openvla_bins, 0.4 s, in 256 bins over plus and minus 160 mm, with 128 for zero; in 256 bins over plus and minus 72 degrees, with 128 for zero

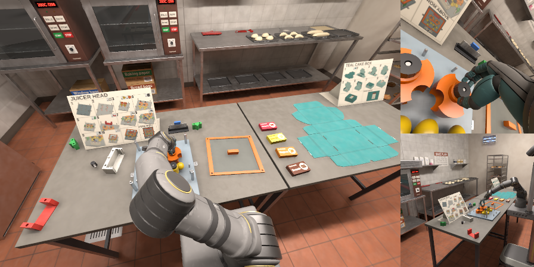R -143 82 767, 0 68 73, 14 -72 68, 28, tips 7 20 104, 20 60 105, 4 61 105. Base. Head -12 47. Camera 712, 0 -68 -73

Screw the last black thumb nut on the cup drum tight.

141 91 123 128 124 125 103 130 125 128 127 129 128 127 128 128 128 128 128 128 128
